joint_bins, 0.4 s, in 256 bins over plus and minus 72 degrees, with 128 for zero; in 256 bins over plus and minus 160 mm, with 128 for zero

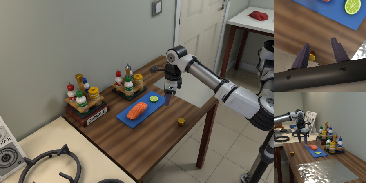R joints -102 93 73 111 -94 -98 140, 575 343 111, 12 7 -99, 50 -87 0, 49. Torso joints 585. Base. Camera 207 989 735, 50 -61 -62, -79 -61 -5

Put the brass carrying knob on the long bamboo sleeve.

112 128 133 135 121 125 135 113 127 128 128 128
